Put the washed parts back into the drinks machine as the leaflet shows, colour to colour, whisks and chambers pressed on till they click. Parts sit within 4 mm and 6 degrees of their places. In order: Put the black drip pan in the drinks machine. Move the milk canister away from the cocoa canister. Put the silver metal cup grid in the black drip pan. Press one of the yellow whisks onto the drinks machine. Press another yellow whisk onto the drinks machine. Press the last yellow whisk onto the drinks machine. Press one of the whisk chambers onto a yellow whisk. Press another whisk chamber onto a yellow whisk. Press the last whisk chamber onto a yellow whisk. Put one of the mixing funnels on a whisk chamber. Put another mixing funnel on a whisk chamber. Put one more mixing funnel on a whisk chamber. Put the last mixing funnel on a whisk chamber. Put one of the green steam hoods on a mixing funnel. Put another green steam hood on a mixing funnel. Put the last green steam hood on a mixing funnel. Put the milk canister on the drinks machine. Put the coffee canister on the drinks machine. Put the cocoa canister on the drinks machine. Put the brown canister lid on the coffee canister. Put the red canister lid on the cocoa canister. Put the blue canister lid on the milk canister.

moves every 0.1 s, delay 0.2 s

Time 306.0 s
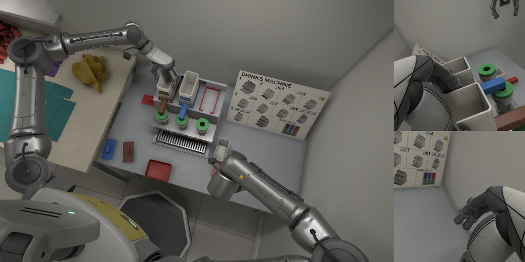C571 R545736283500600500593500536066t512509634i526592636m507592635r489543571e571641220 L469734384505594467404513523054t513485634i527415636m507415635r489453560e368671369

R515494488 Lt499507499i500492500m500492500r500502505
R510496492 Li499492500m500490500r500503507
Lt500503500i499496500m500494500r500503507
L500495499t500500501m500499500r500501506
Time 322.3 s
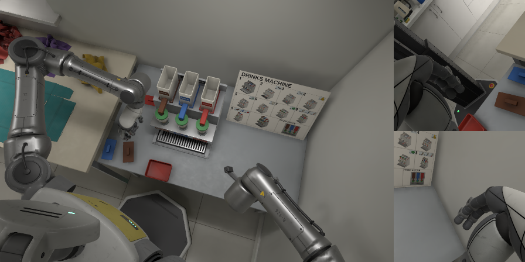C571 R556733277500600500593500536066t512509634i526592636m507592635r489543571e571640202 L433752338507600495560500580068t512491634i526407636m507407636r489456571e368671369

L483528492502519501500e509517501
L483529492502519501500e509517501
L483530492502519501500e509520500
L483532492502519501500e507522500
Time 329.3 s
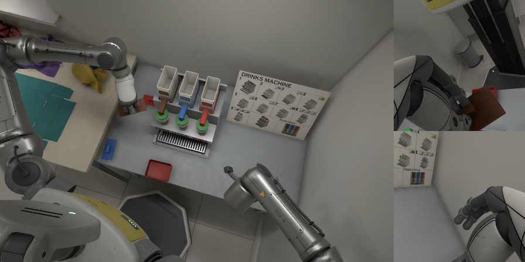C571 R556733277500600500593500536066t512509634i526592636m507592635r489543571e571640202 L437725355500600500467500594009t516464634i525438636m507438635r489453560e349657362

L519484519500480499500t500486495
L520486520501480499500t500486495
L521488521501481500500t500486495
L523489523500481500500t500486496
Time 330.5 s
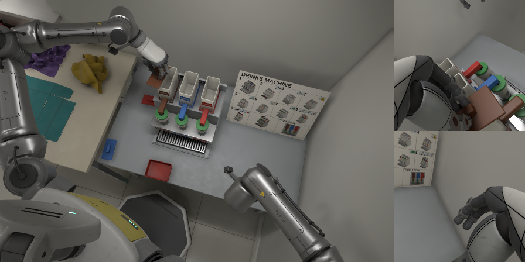C571 R556733277500600500593500536066t512509634i526592636m507592635r489543571e571640202 L466713385500600499407501537009t516464634i525438636m507438635r489453560e364652365

L502514501501496500500t499486495
L499510499t499486495
Lt499486496i499506498
Lt499486496
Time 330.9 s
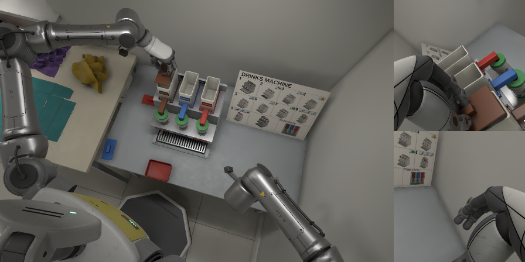C571 R556733277500600500593500536066t512509634i526592636m507592635r489543571e571640202 L469718388500600499404500528009t516464634i526438635m507438635r489453560e365653366

Lt499486496
Lt499486496
Lt499486496
L499499498t499486496
Lt499486495
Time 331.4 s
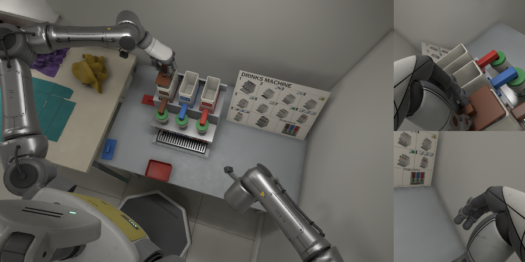C571 R556733277500600500593500536066t512509634i526592636m507592635r489543571e571640202 L469719388500600500404500528009t516464634i526438636m507438635r489453560e365654366

Lt499486495
Lt499486495
Lt499486496
Lt499486496
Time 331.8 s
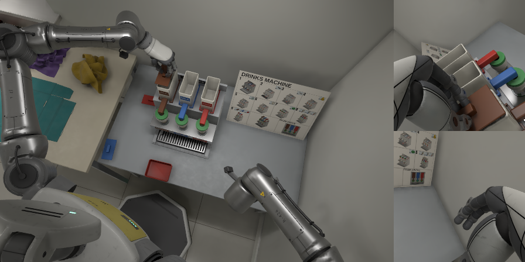C571 R556733277500600500593500536066t512509634i526592636m507592635r489543571e571640202 L469719387500600500404500528009t516464634i526438636m507438635r489453560e365654366

L499499499499500498500t499486496
L499499498498500496500t499486496
L499499498497501493500t499486496
L499499498495501491500t499486496
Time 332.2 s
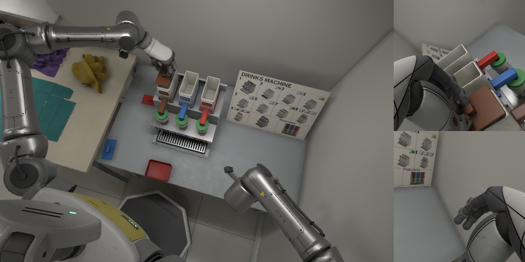C571 R556733277500600500593500536066t512509634i526592636m507592635r489543571e571640202 L469719387503600499404503528009t516464634i526438636m507438635r489453560e364655366

L498500499495501491500t499486495
L498500499495501492500t499486495
L499501499497501494500t499486495
L499504498t499486496
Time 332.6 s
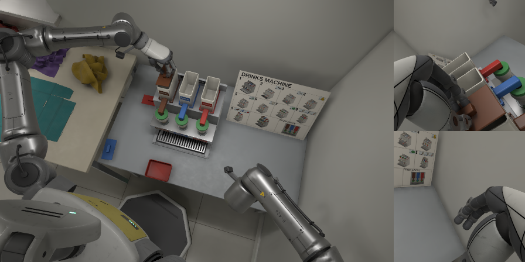C571 R556733277500600500593500536066t512509634i526592636m507592635r489543571e571640202 L469719387514599492406516529009t516464634i526438636m507438635r489453560e360659366

L499505500t499486496
L498503502t499486496
L497501503t499486496
L498500502501500501500t499486496
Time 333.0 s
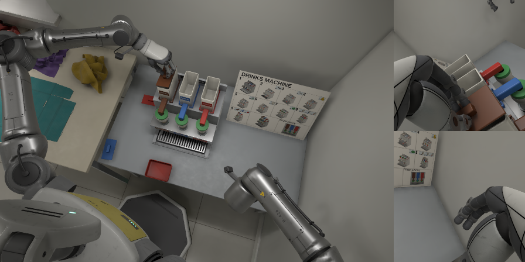C571 R556733277500600500593500536066t512509634i526592636m507592635r489543571e571640202 L469721387517598491406519529009t516464634i526438636m507438635r489453560e359662366

L500501499503500503500t499486496e507494501
L502504496505500506500t499486495m499508496
L503505495507500508500t499486495
L503506495508500508500t499486495
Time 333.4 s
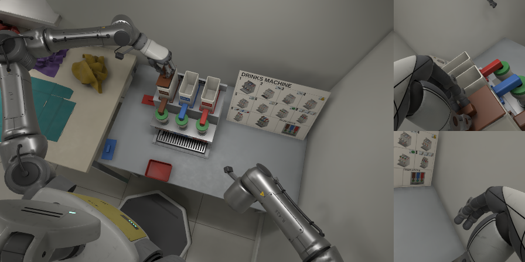C571 R555733277500600500593500536066t512509634i526592636m507592635r489543571e571640202 L469722388513599494405514529009t516464634i526438636m507438635r489453560e361659366

L502504496506500506500t499486496
L501502497503500503500t499486496
Lt499486496
Lt499486496
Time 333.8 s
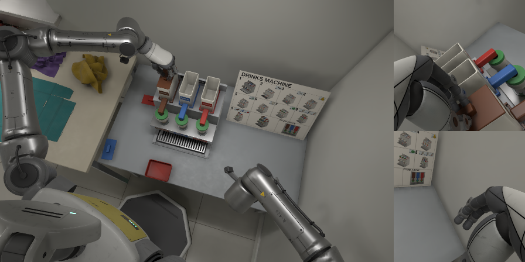C571 R556733276500600500593500536066t512509634i526592636m507592635r489543571e571640202 L470724387504600502405503530009t516464634i526438636m506439635r489453560e364656366

Lt499486496
Lt499493498i499503499m500504498
Lt500500499i500501500m500501500
Lt500501500i500499500m500499500
hold
Lt500501500i500498500m500499500
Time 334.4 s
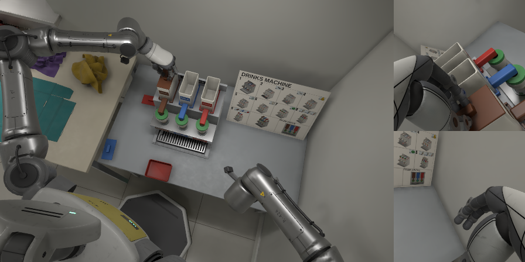C571 R556733277500600500593500536066t512509634i526592636m507592635r489543571e571640202 L470724387504600502405503530012t516466634i526438636m506438635r489453560e364656366

Lm500499500
Lt499504500i500495500m500495500
Lt499507500i500491500m500490500r500502505
Li500491500m500491500
Lt500503500r500501506
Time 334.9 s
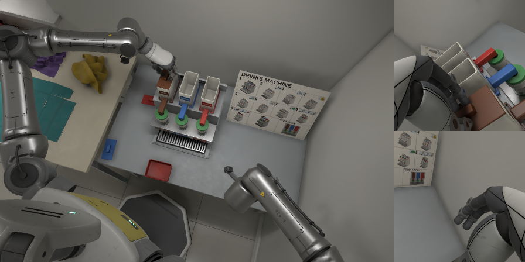C571 R556733277500600500593500536066t512509634i526592636m507592635r489543571e571640202 L470725387504600502405503530018t515468634i526434636m506434635r489453561e364656366

Lr500501506
hold
L499495499r500501503
L499487499r500501502
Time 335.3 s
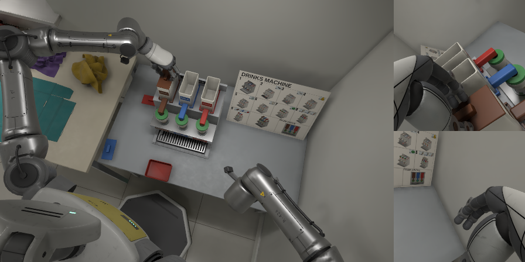C571 R556733277500600500593500536066t512509634i526592636m507592635r489543571e571640202 L470725387504600502405503530030t515473634i526426636m507427635r489456569e364656366

L500477499500499500500
L500470499500497500500e501486497
L492474502499493500500e494486495
L477487509499489500500e482491493
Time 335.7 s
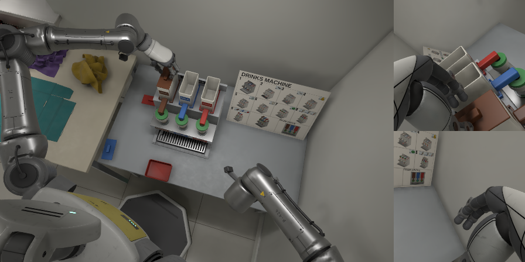C571 R556733277500600500593500536066t512509634i526592636m507592635r489543571e571640202 L470717387504600502404503528030t515473634i526426636m507427635r489457571e363653365

L466504516498485500500e475498492
L462516518498483501500
L466524516498481501500
L473529513498480500500
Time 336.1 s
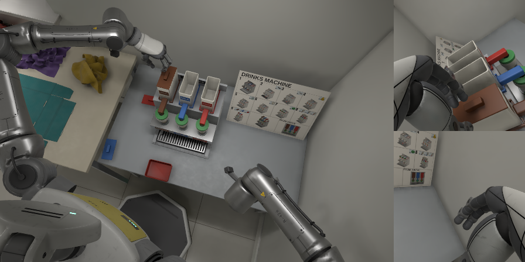C571 R555733276500600500593500536066t512509634i526592636m507592635r489543571e571640202 L459717392503600501400503509030t515473634i526426636m507427635r489457571e353650362

L480532510498480500500
L485534507499481500500
L488535505499481500500
L489535504498480500500
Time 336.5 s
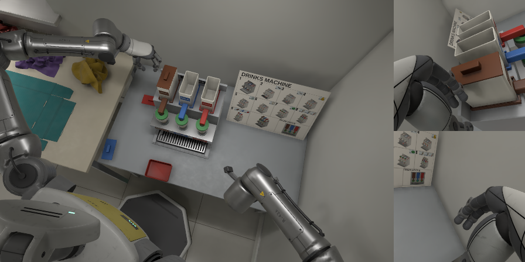C571 R556733277500600500593500536066t512509634i526592636m507592635r489543571e571640202 L450730397503600498402502481030t515473634i526426636m507427635r489457571e347653360

L490535503498480500500
L492535502499481499500
L493534502499481499500
L493535502498480498500
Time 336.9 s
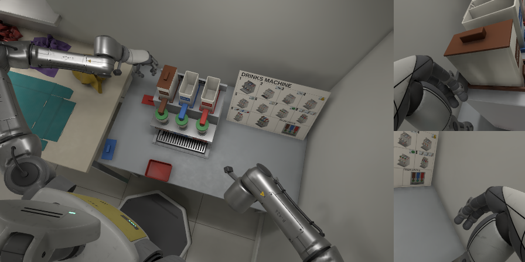C571 R555733277500600500593500536066t512509634i526592636m507592635r489543571e571640202 L446744399503600496411501455030t515473634i526426636m507427635r489457571e344661360

L493535503498480498500e499533503
L493535503499480499500e500532503
L494535502499480499500
L494537502499480498500
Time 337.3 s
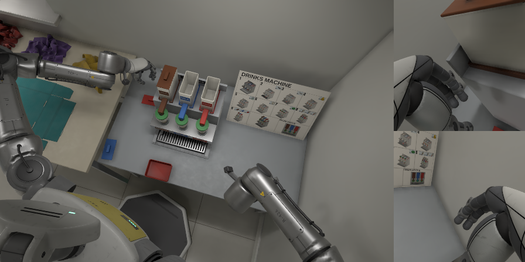C571 R555733277500600500593500536066t512509634i526592636m507592635r489543571e571640202 L443759400506600495427501432030t515473634i526426636m507427635r489457571e343674361

L494539501499480498500
L493540502499480498500
L494542502499481498500e508538499
L494543502499481498500e510539498
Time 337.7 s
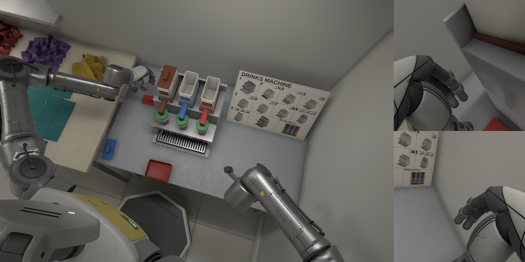C571 R555733277500600500593500536066t512509634i526592636m507592635r489543571e571640202 L441773401509599495446500416030t515473634i526426636m507427635r489457571e343685361

L494542501500483499500e510537497
L495538501500486499500e510533496
L497531500500490499500
L498522500500494499500
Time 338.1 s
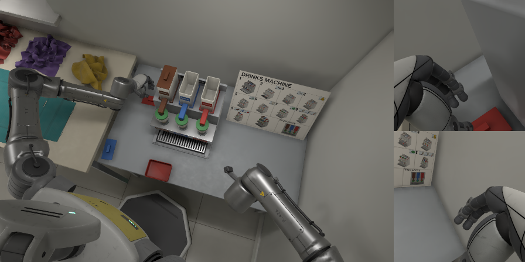C571 R555733277500600500593500536066t512509634i526592636m507592635r489543571e571640202 L439792403513599496471500404030t515473634i526426636m507427635r489457571e347703359

L499513499500497500500
L499505499
hold
L500499499501500500500
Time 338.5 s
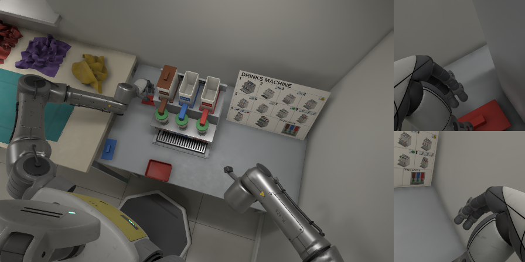C571 R555733277500600500593500536066t512509634i526592636m507592635r489543571e571640202 L438799403514599496477499403030t515473634i526426636m507427635r489457571e348709358

L500499499
hold
hold
L500506500
L500514500
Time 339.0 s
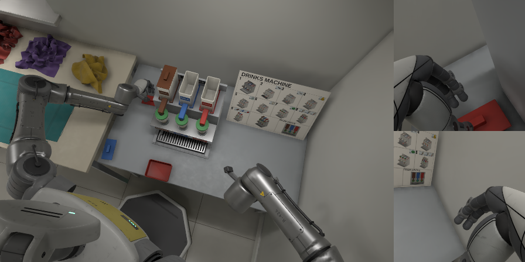C571 R556733277500600500593500536066t512509634i526592636m507592635r489543571e571640202 L438799403514599497477500403030t515473634i526426636m507427635r489457571e348709358

L501521499
L500523499
L500520499e508513498
L499516499
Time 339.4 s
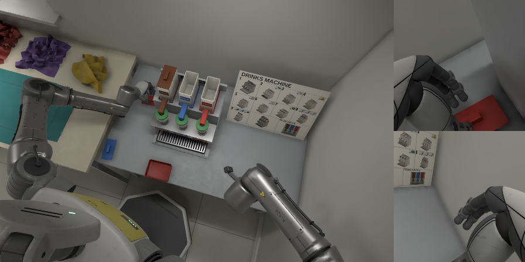C571 R556733277500600500593500536066t512509634i526592636m507592635r489543571e571640202 L439806403513599497477500403030t515473634i526426636m507427635r489457571e350713357

hold
L500502499
hold
hold
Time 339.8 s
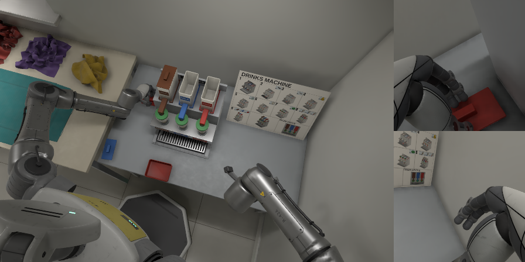C571 R556733277500600500593500536066t512509634i526592636m507592635r489543571e571640202 L439811403514599497477500403030t515473634i526426636m507427635r489457571e352717356

L499499499
hold
Lt501496500i500505500m500503500
Lt501495500i500506500m500505500
Lt501495500i500506500m500505500
Lt501496500i500506500m500505500
Lt501496500i500506500m500505500
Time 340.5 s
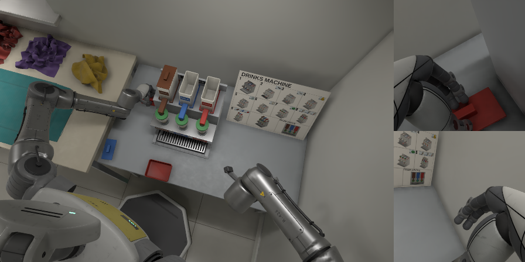C571 R556733277500600500593500536066t512509634i526592636m507592635r489543571e571640202 L439811403514599497477500403021t515468634i526432636m506431635r489457571e352717356

Lt501496500i500507500m500505500
Lt501496500i500507499m500505500
Lt500501500i500502499m500505500
Lt500498499i499503499m500501499
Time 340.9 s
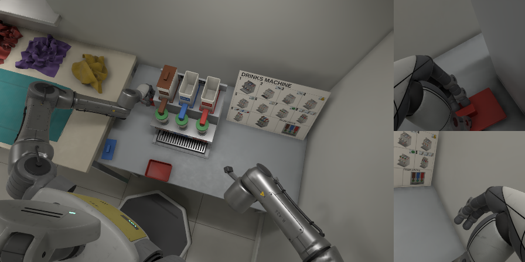C571 R556733277500600500593500536066t512509634i526592636m507592635r489543571e571640202 L439811403514599497477500403012t516465635i526438636m507437636r489457571e352717356

Lt501492498i499504499m500502499r500500499
Lt502486496i498507498m500503497r500500497
Lt502483495i498508497m500506497
L500494499t501485495r500500497
